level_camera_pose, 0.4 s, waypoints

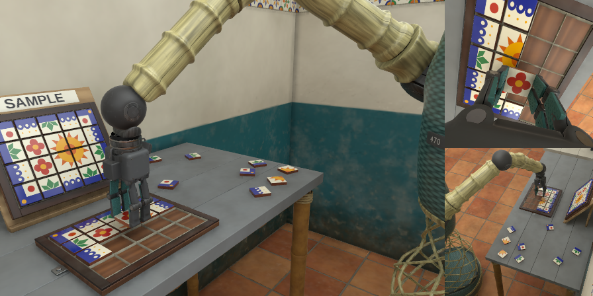R -205 341 682, -5 100 6, 80 7 -60, 49. Base. Camera 410, 0 28 96, 100 1 0
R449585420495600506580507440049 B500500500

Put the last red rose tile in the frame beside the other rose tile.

R444588409493600505577509437041
